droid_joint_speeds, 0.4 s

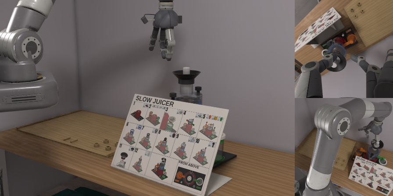R joints -33 28 -24 87 -10 80 -101, 620 163 417, 0 1 -100, 7 100 1, 40, tips 0 -33 175, 30 124 157, 0 30 178, -30 124 157. Torso joints 978. Base. Camera 63 -1300 595, 30 93 -22, 95 -31 -2

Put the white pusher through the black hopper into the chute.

[-0.37, -0.36, 0.07, 0.50, -0.08, -0.23, 0.51, 0.74, 0.000, 0.000, 0.000, 0.000, 0.000, 0.000, 0.000, 0.000, 0.000, 0.000, 0.000, 0.000, 0.000, 0.000, 0.000, 0.000]
